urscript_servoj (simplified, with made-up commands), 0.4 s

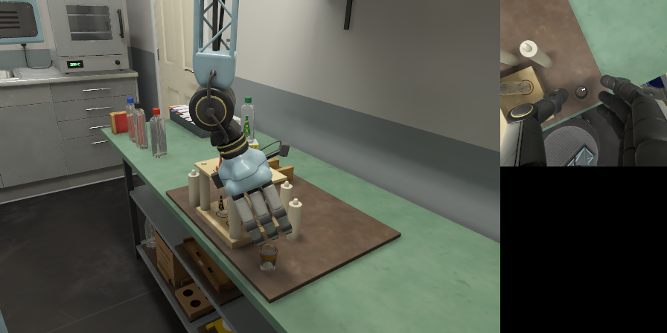R joints 60 64 1 119 -4 -27 81, 374 -507 137, 24 -33 -91, -74 -67 4, 53, tips 0 -39 176, 30 37 178, 0 37 178, -30 37 178. Torso joints 853. Base. Camera -188 -835 550, 76 51 -40, 57 -82 2
servoj([1.0478, 1.1168, 0.0149, 2.0850, -0.0646, -0.4798, 1.4214])
rq_move(167)
set_thumb([0.000, -0.039, 0.176])
set_index([0.030, 0.037, 0.178])
set_middle([0.000, 0.037, 0.178])
set_ring([-0.030, 0.037, 0.178])
set_torso([0.853])
set_base([0.000, 0.000, 0.0000])

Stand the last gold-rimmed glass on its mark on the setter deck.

servoj([1.0341, 1.1663, 0.0053, 2.0557, -0.0623, -0.5040, 1.4292])
rq_move(166)
set_thumb([0.000, -0.040, 0.176])
set_middle([0.000, 0.036, 0.178])
set_base([0.000, 0.000, -0.0001])
